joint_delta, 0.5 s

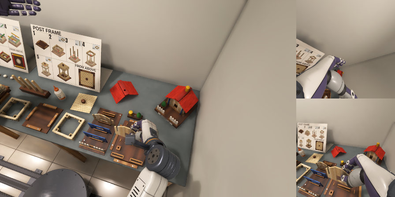R joints 7 53 4 92 94 -72 -4, 500 -367 183, -14 59 -79, 97 24 0, 1, tips 15 38 124, 24 55 126, 7 53 125, -9 40 63, -22 39 57. L joints 51 25 -20 123 52 -71 119, 546 37 543, 18 -98 1, -93 -17 33, 96, tips 15 12 123, 21 -106 124, 4 -106 125, -13 -107 122, -28 -104 102. Torso joints 770. Base. Camera 328 -521 766, 49 26 -83, 51 -86 3

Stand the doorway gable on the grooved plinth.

R479454487417493521393499t500503499i500500500m500499499r500500501l500500500 L500500500500499500501500 B500500500
